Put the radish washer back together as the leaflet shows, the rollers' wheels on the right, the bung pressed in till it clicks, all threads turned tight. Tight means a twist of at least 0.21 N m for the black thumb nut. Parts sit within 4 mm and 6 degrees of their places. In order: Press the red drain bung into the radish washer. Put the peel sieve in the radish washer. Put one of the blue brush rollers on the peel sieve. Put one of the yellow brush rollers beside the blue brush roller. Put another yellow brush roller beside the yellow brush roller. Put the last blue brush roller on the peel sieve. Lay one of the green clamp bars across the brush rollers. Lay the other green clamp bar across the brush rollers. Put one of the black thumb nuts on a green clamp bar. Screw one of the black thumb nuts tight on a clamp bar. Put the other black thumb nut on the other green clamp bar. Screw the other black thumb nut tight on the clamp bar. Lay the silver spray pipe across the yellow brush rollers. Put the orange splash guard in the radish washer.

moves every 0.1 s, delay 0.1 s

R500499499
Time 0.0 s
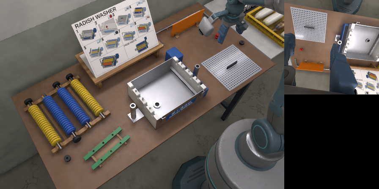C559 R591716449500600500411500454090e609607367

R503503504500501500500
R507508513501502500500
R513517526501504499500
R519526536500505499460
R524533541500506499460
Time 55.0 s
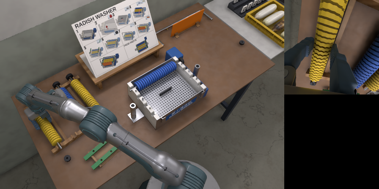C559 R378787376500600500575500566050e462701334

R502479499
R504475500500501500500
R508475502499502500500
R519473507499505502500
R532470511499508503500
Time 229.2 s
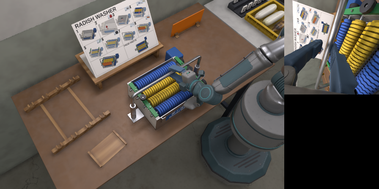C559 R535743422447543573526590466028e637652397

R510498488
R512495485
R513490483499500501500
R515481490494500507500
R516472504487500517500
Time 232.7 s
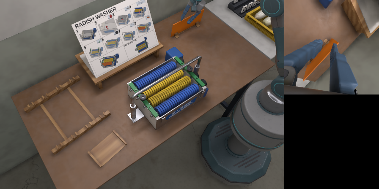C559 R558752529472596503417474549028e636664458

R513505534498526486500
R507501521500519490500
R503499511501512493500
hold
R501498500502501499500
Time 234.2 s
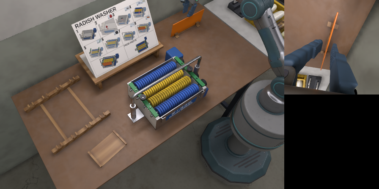C559 R563756546497600505442494581028e626680470

R501524500
R501523500
R501522499
R501520498
R502515498
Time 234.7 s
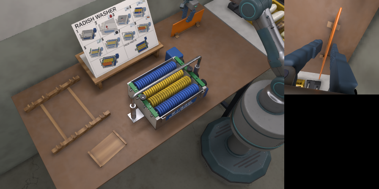C559 R563768546496600504442495581028e625682472

R502510497
R502504498
hold
hold
R501499500
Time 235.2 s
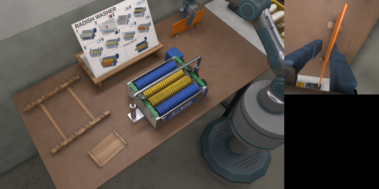C559 R563773546496600504442495581028e625683472

R501499500500501500472
hold
hold
hold
hold
hold
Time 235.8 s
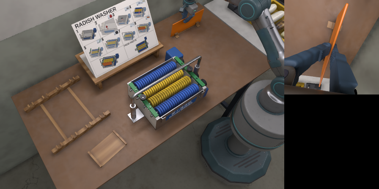C559 R563773546496600504443495582004e625683472

R501497499
R502489499
R502479498
R502473497
R500472493
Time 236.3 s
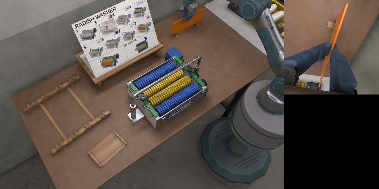C559 R564770546496600504443495582004e625682472

R496472482499499499500
R491471468
R489468456498500499500
R488466449497500498500
R490466447
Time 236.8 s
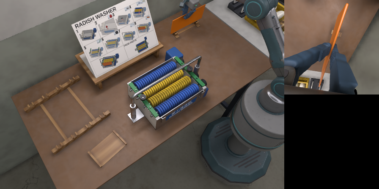C559 R560755533497600502442496581004e627673463

R491466447498499498500
R494465446498500498500
R495466446
R498467445499500499500
R499467445500500499500
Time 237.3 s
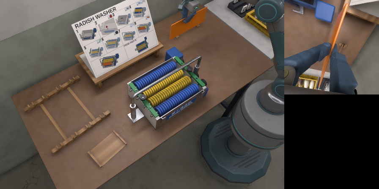C559 R556737505501600500442501581004e630661446

R501467445
R501467445500501499500
R503469445500501500500
R503471444501501500500
R502473442501501501500
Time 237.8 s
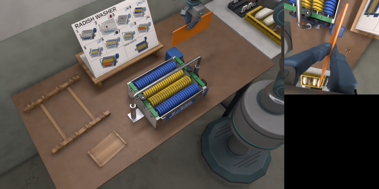C559 R556721475501600501443500582004e639652430

R500476441501501502500
R498481440501501502500
R495487439501501502500
R491495439500500502500
R487503440499500502500
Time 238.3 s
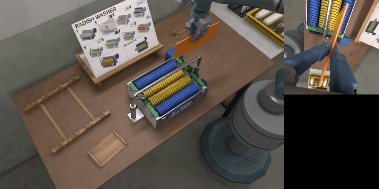C559 R555710444498600504445496583004e648647417

R485510441499500502500
R484517442499499501500
R484523444
R484528446498498500500
R487533448498498499500
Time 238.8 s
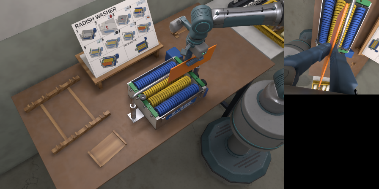C559 R548717413497600504444495583004e645647410

R490535451498499499500
R493534459498499499500
R496530468498499499500
R498523479499499499500
R499516488499499499500
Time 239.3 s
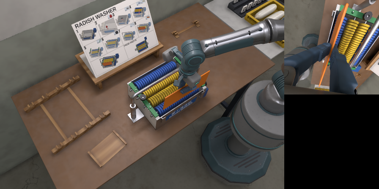C559 R543735389499600501442498582004e636651403

R501508495
hold
hold
hold
R501498500
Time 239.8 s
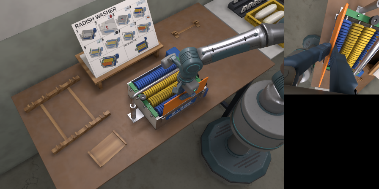C559 R543740386500600500441500581004e634652402

hold
hold
R502498500
hold
R502498500
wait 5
R502499499
R502502499
R502503498
R502504498501500501500
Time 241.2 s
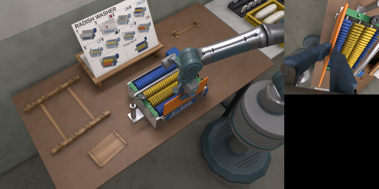C559 R543741386500600500441500581004e634652402

R502504498
R501504499
R501504500
R501504500
R502504500
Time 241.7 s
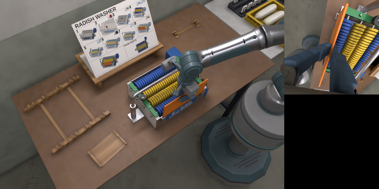C559 R543744386499600501441499581004e634652402

R502504500
R501504499
R501503499
R501504499
R502504500
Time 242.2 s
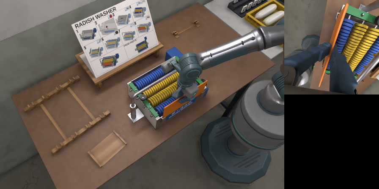C559 R543747386499600501441499581004e633653402

R502504500
R502504499
R502504499
R501504499
R501504500
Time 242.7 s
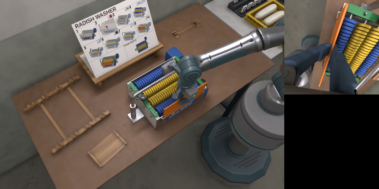C559 R543750386499600501442499581004e632653402

R501504500
R502504499
R502504499
R502504499
R502504500501500500500
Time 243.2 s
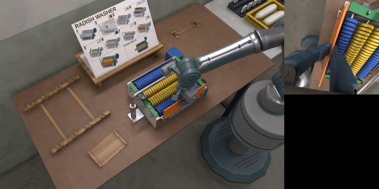C559 R543753386499600501442499581004e631653401

R501504499
R501503499
R502498500
hold
R501498500
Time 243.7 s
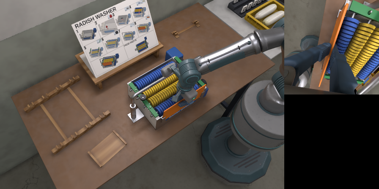C559 R543754386499600501442498581004e631654401

hold
hold
hold
R501499499500500500522
hold
hold
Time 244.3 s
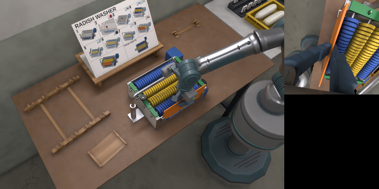C559 R543754386499600501442498581005e631654401

hold
hold
R501498502
R500495502
R500487501
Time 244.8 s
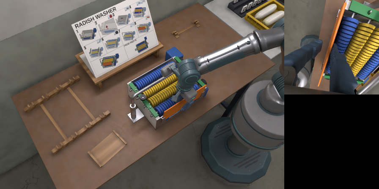C559 R543754386499600501442498581028e631654401

R501479500
R502474500
R503470498
R505465494500499501500
R508460489499498501500
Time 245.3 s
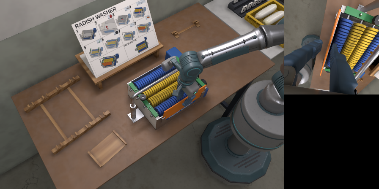C559 R543742386498600501441498581028e634652402

R514458482498497501500
R518461477499496500540
R518471476500498500540
R514484481500500499540
R509496488501503499536
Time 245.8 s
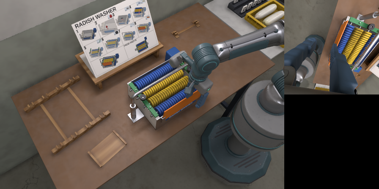C559 R551724376497600500438498578057e643649401

R505502494501505499500
hold
hold
R501499500
hold
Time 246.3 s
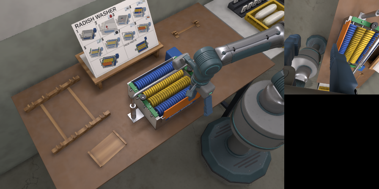C559 R552724373498600501441498581080e644648400

hold
hold
hold
hold
hold
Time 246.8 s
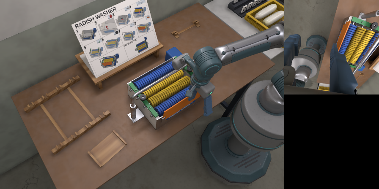C559 R552724373499600501441498581080e644648400

hold
hold
hold
hold
hold
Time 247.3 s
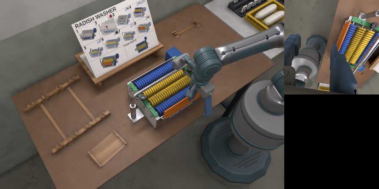C559 R552724373499600501441498581080e644648400

done
